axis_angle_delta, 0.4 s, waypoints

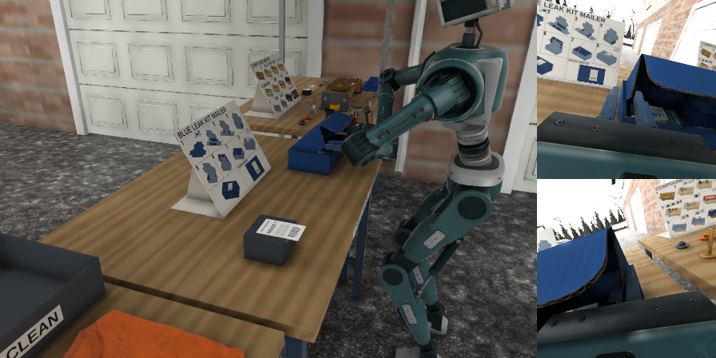R 491 -96 115, 100 -3 -2, -3 -100 -7, 3. L 422 140 125, 100 1 -5, 1 -100 -1, 27. Base. Camera -18 1556 666, 40 -82 -42, -90 -44 -1

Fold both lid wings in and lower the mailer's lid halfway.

right position: 0.1 -0.1 -0.1; rotation: -0.36 0.53 -0.77 0.7; gripper: 0.4
left position: 3.5 3.8 6.9; rotation: 0.67 0.64 -0.37 14.1; gripper: 3.7
base: 0.0 0.0 0.0
